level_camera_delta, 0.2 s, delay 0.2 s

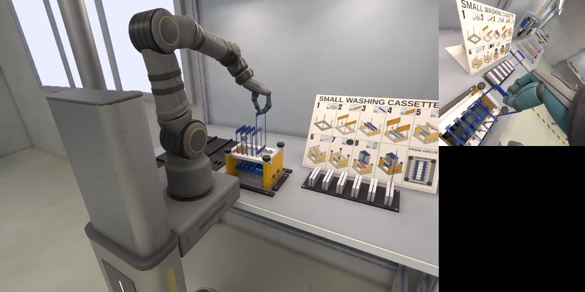R 125 241 828, -1 100 8, 88 4 -48, 0, tips 14 34 103, 18 44 104, 4 43 101. Base. Camera 502, -3 40 92, 100 8 0

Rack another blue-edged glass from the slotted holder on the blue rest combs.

R501530499501500501501t501508497i499495498m500496498 B500500500
